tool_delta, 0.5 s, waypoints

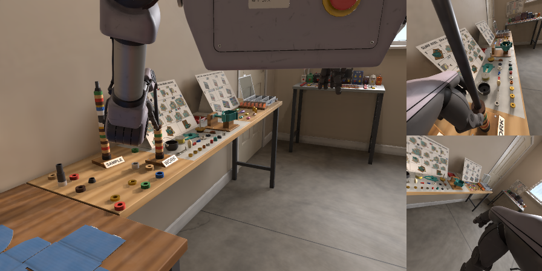R 409 140 934, 0 100 0, 0 0 100, 96, tips 15 -12 123, 26 105 124, 5 106 125, -16 106 122, -40 102 103. L -191 291 1085, 37 93 2, 17 -4 -98, 15, tips 15 -25 124, 22 -66 126, 5 -44 68, -12 -41 61, -27 -39 55. Base. Camera 445, -1 30 95, 100 2 0

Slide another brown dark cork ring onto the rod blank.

R500500500 L497500508500500500485t500499501i500499501m500500499r500501500l500500500 B500500500
